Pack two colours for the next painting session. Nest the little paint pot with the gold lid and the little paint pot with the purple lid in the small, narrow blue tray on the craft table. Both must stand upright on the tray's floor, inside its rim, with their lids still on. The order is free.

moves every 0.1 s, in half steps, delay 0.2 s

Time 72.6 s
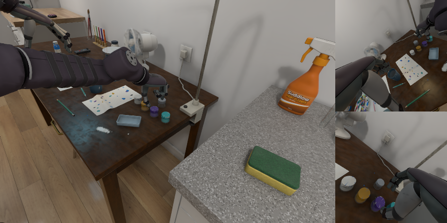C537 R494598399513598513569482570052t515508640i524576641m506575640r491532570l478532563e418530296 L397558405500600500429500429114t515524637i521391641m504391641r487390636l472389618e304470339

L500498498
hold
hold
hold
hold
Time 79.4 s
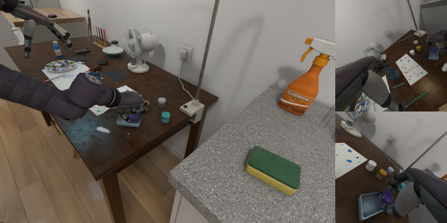C537 R475609384518597517568475569029t515518639i524564640m506562640r490536557l477535552e376522314 L397558405500600500429500429114t515524637i521391641m504391641r487390636l472389618e304470339

R500480498t500495500i500505500m500505500
R502464502t500489500i500511500m500514500r500498505l501499505
R507448522500494502500t500492500i500509500m500511500r500498506l501498507e537460479
R514444544500486502500t500496500r500499508l501498508e571456465
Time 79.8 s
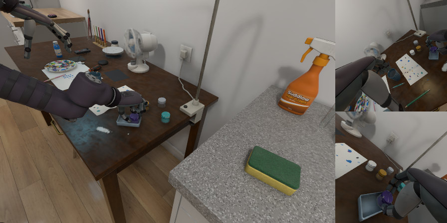C537 R475609384518597517568476569036t515515640i524567641m506565641r490536557l477534552e376521314 L397558405500600500429500429114t515524637i521391641m504391641r487390636l472389618e304471339

R522454563498480502500m500501500r501499507l500499505e603470458
R527468573500478502500t500501500r501498506l500500503e619494458
R531478579500478502500l500500502e611530468
R535488581502478502500r500499502e594574487
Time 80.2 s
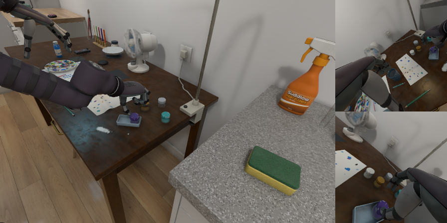C537 R476602389516597517565476572053t515508640i524576641m506576641r490534565l478532560e385515309 L397558405500600500429500429114t515524637i521391641m504391641r487390636l472389618e304471339

R533500579502480502500
R522516561500486502500
R510522542
R501518522
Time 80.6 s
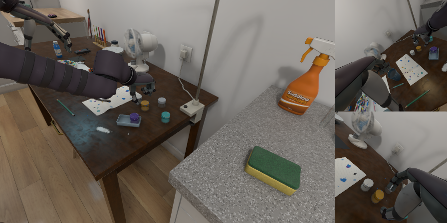C537 R482598404513597519555477580052t515508640i524576641m506576641r491532570l478532562e401523306 L397558405500600500429500429114t515524637i521391641m504391641r487390636l472389618e304471339

hold
hold
hold
hold
